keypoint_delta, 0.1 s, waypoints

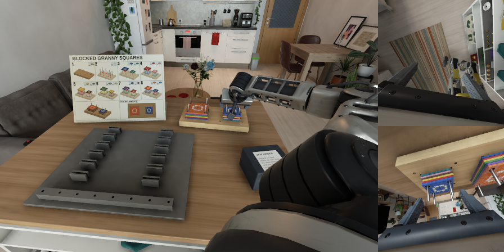R 191 351 674, 12 71 69, -99 0 17, 90. L -397 207 -204, 0 100 0, 60 0 80, 110. Base. Head -53 34. Camera 448, 0 56 83, 100 0 0

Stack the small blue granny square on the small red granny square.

R500421479500498502500498502 L501501500 B500500500 E501500
